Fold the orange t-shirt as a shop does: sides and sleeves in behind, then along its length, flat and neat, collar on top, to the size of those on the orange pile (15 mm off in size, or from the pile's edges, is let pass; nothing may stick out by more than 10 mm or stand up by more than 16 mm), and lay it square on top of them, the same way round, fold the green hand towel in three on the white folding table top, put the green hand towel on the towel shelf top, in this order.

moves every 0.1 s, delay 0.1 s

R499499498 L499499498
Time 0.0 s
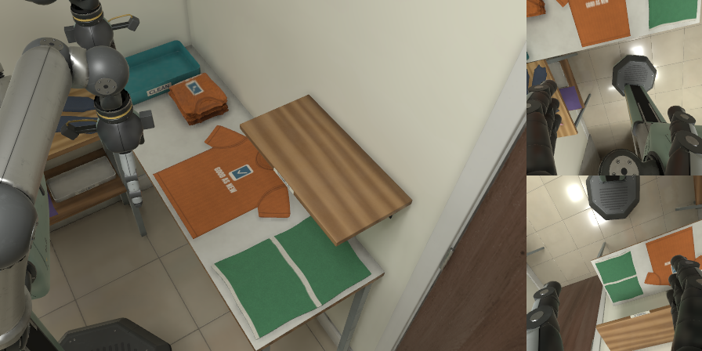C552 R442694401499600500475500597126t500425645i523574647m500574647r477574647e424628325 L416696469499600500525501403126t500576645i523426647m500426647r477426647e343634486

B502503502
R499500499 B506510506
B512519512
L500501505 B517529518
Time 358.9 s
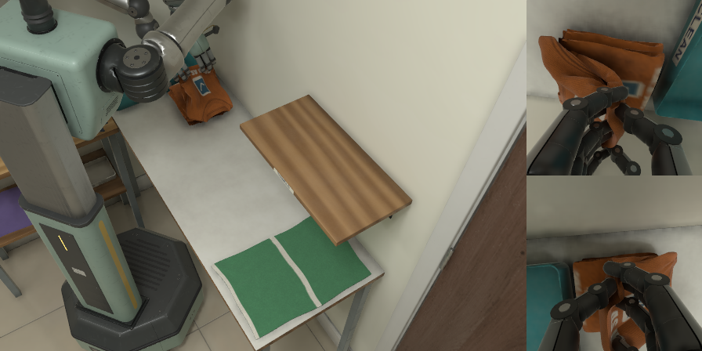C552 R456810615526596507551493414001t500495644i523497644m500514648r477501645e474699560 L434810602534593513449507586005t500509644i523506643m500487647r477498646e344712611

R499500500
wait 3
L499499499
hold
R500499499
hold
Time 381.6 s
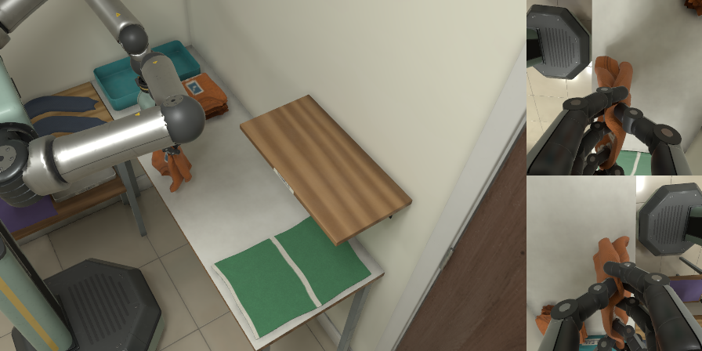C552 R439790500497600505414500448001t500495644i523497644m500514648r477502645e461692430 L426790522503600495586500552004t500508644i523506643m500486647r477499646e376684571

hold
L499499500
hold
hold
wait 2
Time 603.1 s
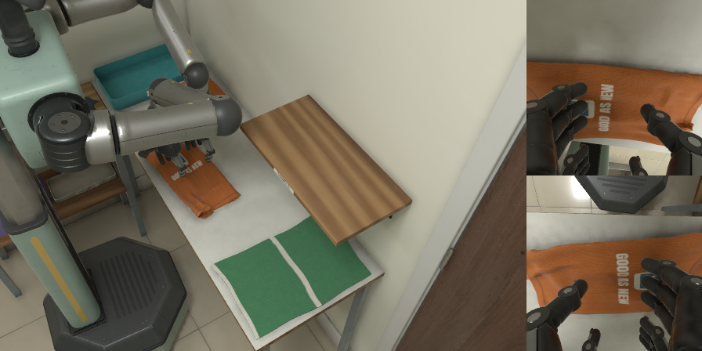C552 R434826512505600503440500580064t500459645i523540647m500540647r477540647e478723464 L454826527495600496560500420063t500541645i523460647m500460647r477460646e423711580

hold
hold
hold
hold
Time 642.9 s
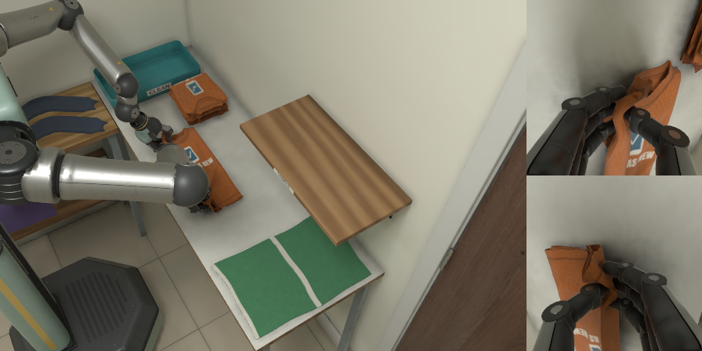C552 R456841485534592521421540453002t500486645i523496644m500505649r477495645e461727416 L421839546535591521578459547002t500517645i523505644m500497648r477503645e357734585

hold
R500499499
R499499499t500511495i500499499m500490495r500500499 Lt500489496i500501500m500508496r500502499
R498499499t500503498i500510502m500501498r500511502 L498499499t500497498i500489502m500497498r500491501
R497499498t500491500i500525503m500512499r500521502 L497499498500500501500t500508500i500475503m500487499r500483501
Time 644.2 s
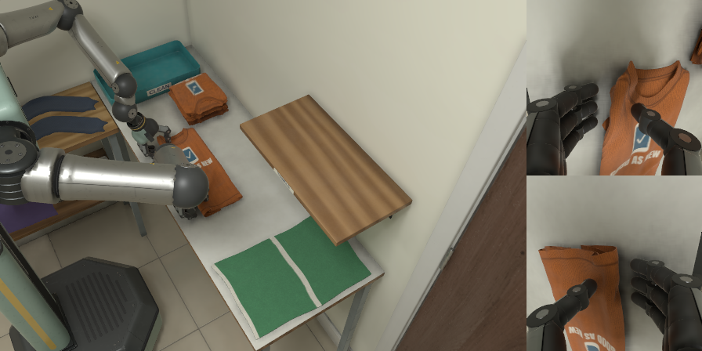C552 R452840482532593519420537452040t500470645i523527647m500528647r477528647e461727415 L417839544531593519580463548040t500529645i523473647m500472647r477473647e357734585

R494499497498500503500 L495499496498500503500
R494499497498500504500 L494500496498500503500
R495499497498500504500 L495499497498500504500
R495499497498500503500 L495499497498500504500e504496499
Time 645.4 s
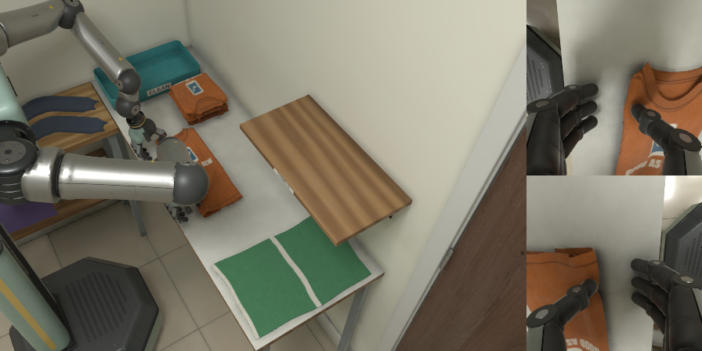C552 R447841479517598510416520450041t500470645i523528647m500528647r477528647e462726416 L411839541517598510584480550040t500529645i523473647m500472647r477472647e358732584

hold
R499491500500500501500t500499500i500501500m500501500r500501500 L499492499499500502500t500501500i500499500r500499500
R499483500499500503500t500496500i500505500m500505500r500505500e501488503 L500484499498500503500t500504500i500496500m500496500r500496500
R499478501498500504500t500492500i500508500m500508500r500508500 L502479499498500503500t500508500i500492500m500493500r500492500
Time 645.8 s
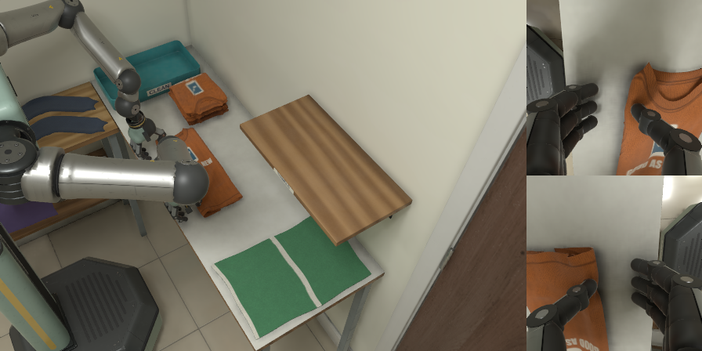C552 R447839479516598510416519450041t500470645i523528647m500528647r477528647e462725416 L411838541515598510584482550040t500530645i523472647m500472647r477472647e359731584

R499477503497501504500t500490500i500510500m500510500r500511500 L502478500497500504500t500510500i500490500m500490500r500490500
R501475505497503505500t500490500i500509500m500509500r500509500 L505475500497502505500t500510500i500490500m500490500r500490500
R502475508497504505500 L507476499497504506500
R505475511497505505500t500496500 L511477499497505506500
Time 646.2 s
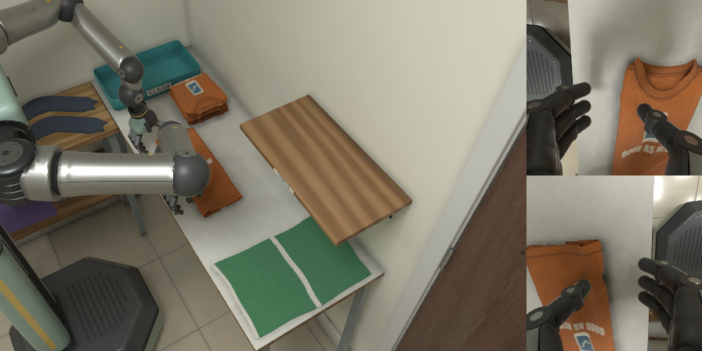C552 R447830480510599506414511451059t500461645i523538647m500538647r477538647e463718417 L412829541510599506586489550058t500538645i523463647m500462647r477463647e360726585

R505478513497505506500 L513479500497505505500m500499500
R505482513497504505500 L514483500497505505500
R505485512498503504500 L513486501498504504500
R503491507499502502500 L507492500
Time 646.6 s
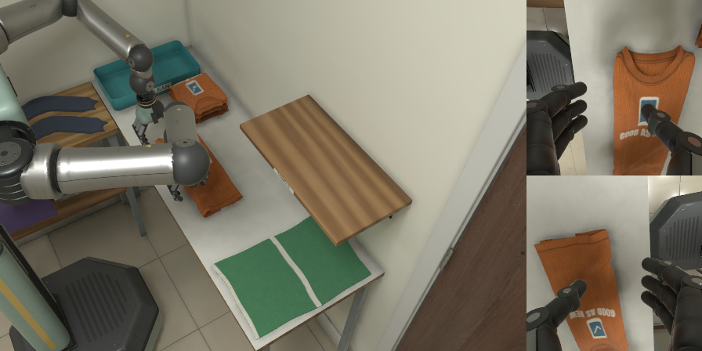C552 R449820485502600501410502456066t500457645i523541647m500541647r477541647e463713421 L418820541502600501590498544065t500542645i523459647m500459647r477459647e364721583

R500497502
hold
hold
R493499499500503500500t500502500i500498500m500498500r500498500 L503499500500503500500t500499500i500502500m500502500r500502500
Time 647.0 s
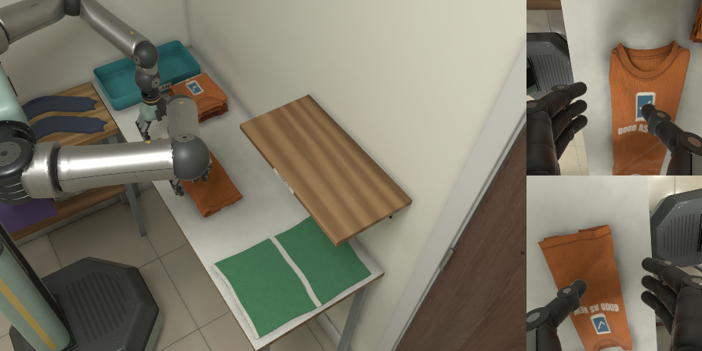C552 R450818488500600500409500458066t500457645i523541647m500541647r477541647e462713423 L420818541500600500591500542065t500542645i523459647m500459647r477459647e366719582

R488499498500507500500t500504500 L506499500499506500500t500497500
R485500498501508500500t500501500i500499500m500499500r500499500 L508499500499508500500t500499500i500501500m500501500r500501500
R483500499501509500500t500501500i500499500 L508500499500509500500m500501500e507496495
R481499499501510500500 L508499499500510499500e509496494
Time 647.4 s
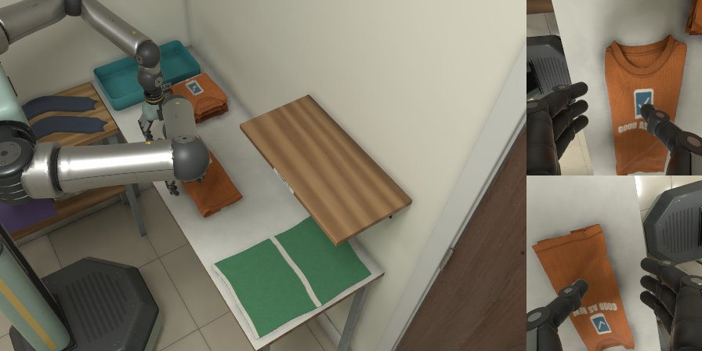C552 R446818487500600501406500465063t500459645i523539647m500539647r477539647e462714423 L422818541500600499594501535063t500541645i523461647m500460647r477461647e367719581

R480499499500511500500 L508499498500511499500
R479500500500512500500 L508499498499512500500
R478500501501513500500 L508499498499513500500
R478499502501513500500 L507499497499513499500
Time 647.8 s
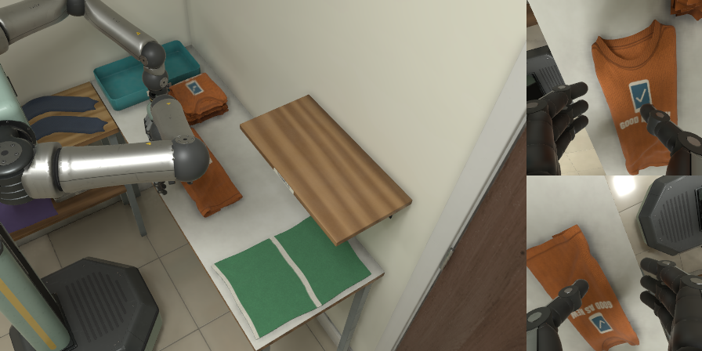C552 R437818487500600501402500482063t500459645i523539647m500539647r477539647e462716424 L426818540500600499598501519062t500541645i523461647m500461647r477460647e370717579

R478499503501513500500e498502511 L506499495500514499500
R477500504501514500500e497502514 L504499494500514500500
R477500505501515500500e496500517 L503499493499514500500
R478500507501515501500e496495518 L501500492499515500500
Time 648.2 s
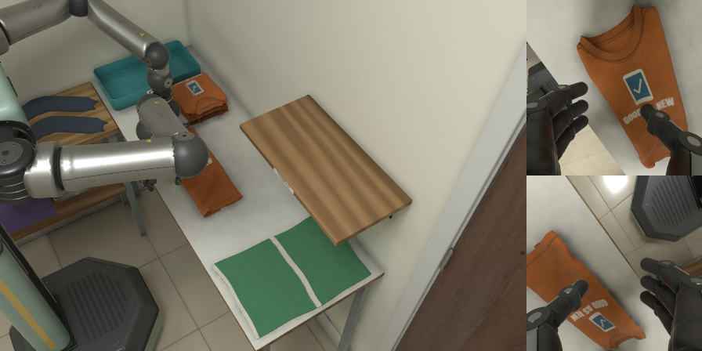C552 R428818489501600503400501502063t500459645i523539647m500539647r477539647e461717429 L429818539500600498600500498062t500541645i523461647m500461647r477460647e373717577

R479501509501514500500 L499501490500515500500
R478502510500514500500 L498502489500515500500
R478503511501515500500 L496503488499515500500
R480504511501515500500e492503521 L495503488499515500500
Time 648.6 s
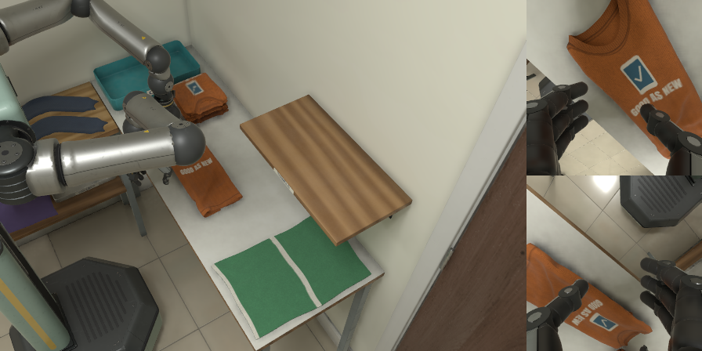C552 R419819493501600503403500524063t500459645i523539647m500539647r477539647e459717438 L429819535499600497597501475062t500541645i523461647m500461647r477460647e375716575

R481504510501515500500e491496523 L494503487500515500500
R483503510501515500500e490498522 L494503488500514500500
R485503510501514500500 L494504489499513500500
R487504509500513500500 L494504490499513500500
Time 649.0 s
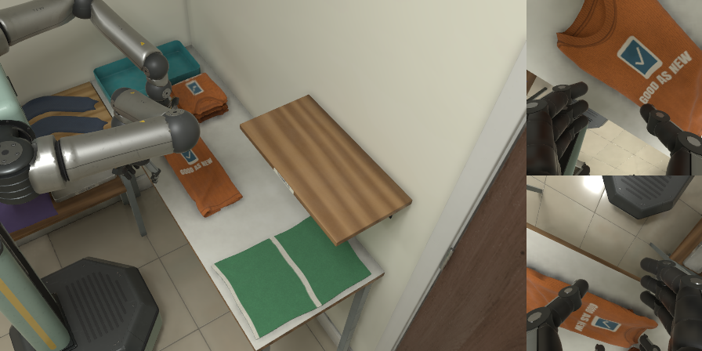C552 R412821497502600504410500544063t500459645i523539647m500539647r477539647e455718447 L427821530498600497590501456062t500541645i523461647m500461647r477460647e377716573

R488504508501513500500 L494503490500513500500
R489504507501512499500e493501513 L494503490500512500500
R490503505501511499500e492492516 L494503490499511500500
R491503505500510500500e493495513 L493504491499511500500
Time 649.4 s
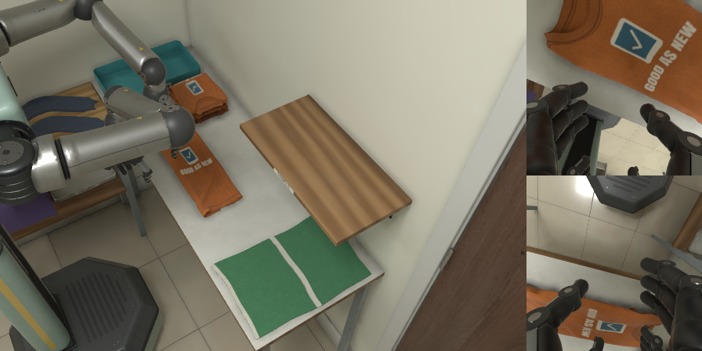C552 R406823502504600504422500563063t500459645i523539647m500539647r477539647e451720454 L425823526497600496578500438062t500541645i523461647m500461647r477460647e378716572

R493503505500509500500 L493504493500510501500
R495503505501508500500 L494503493500508501500
R496503503501507500500 L495502493500507500500
R497501501
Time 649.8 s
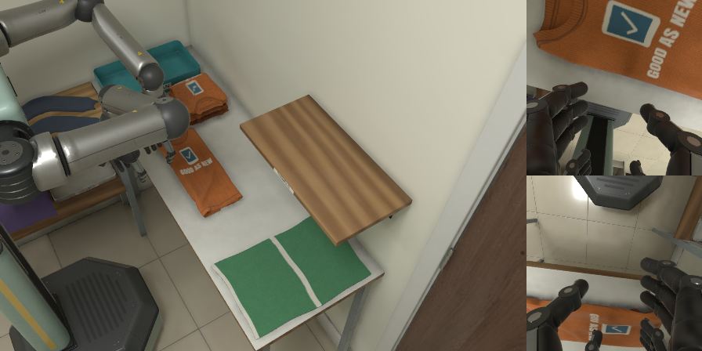C552 R403825505505600504432500573063t500459645i523539647m500539647r477539647e449720458 L422825523495600496568500427062t500541645i523461647m500461647r477460647e380717571

R498500500 L499500498500501500500
hold
hold
R499499499500501500500
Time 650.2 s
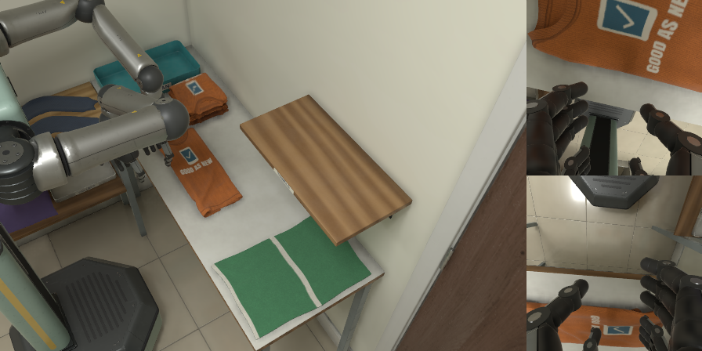C552 R402825505505600504434500575063t500459645i523539647m500539647r477539647e448721459 L421825522495600496565500424062t500541645i523461647m500461647r477460647e380717570

B506502496
B516504489
B528507482
B537509476
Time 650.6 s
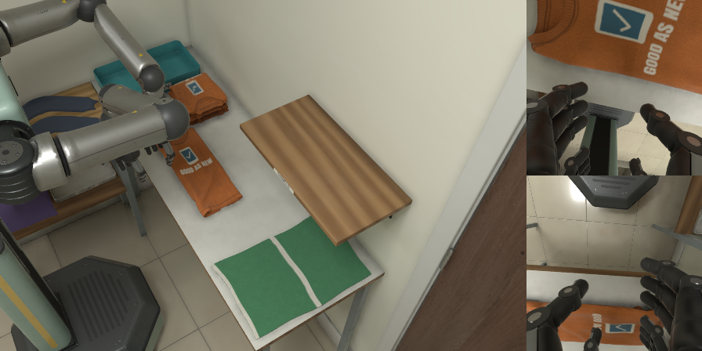C552 R404825506505600504436500577063t500459645i523539647m500539647r477539647e450721459 L424825522496600496564500423062t500541645i523461647m500461647r477460647e384717572

B544511471
B546512470
B547512469
B543511471
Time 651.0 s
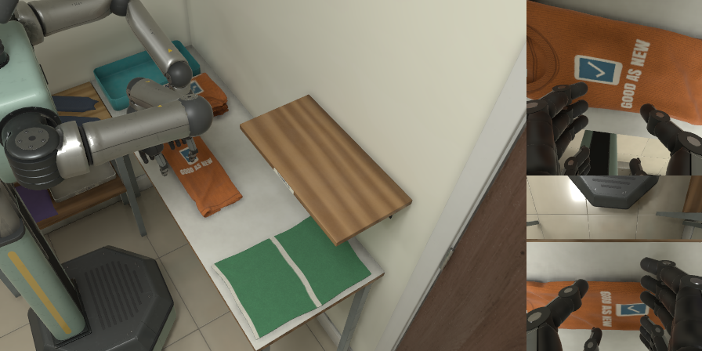C552 R423825513505600503443500582063t500459645i523539647m500539647r477539647e464721462 L444826528495600496558500419062t500541645i523461647m500461647r477460647e406717580

B536509476
B527507482
R498499498 B516504490
hold
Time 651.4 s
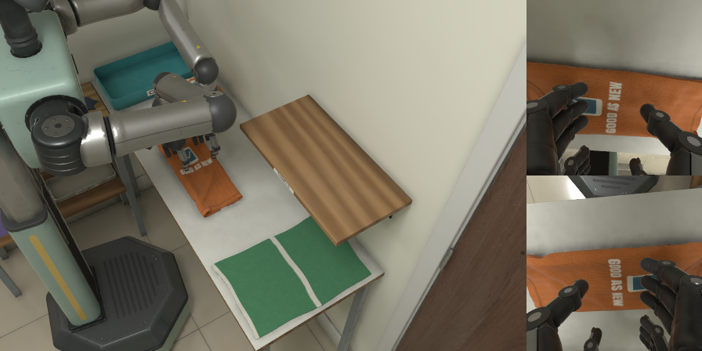C552 R439825518505600503449500586063t500459645i523539647m500539647r477539647e476721464 L461826531494600497552500414062t500541645i523461647m500461647r477460647e428717586

hold
hold
hold
hold
